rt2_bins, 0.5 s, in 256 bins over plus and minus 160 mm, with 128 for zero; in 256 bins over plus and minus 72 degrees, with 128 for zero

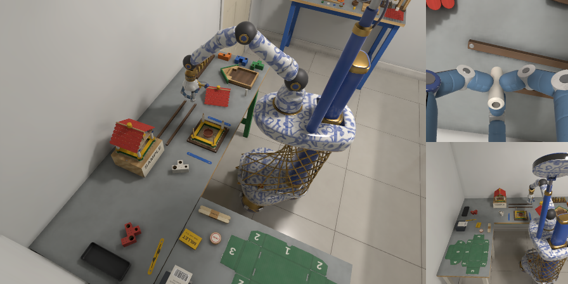R 595 -18 91, 1 1 -100, 52 86 1, 8, tips 0 -13 132, 11 5 132, -10 6 132. Base. Camera 296 1075 1183, 9 -59 -80, -98 -18 3

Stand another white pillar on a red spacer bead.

0 91 208 142 128 128 125 255 128 128 128 128 128 128 128 128 128 128 128 128
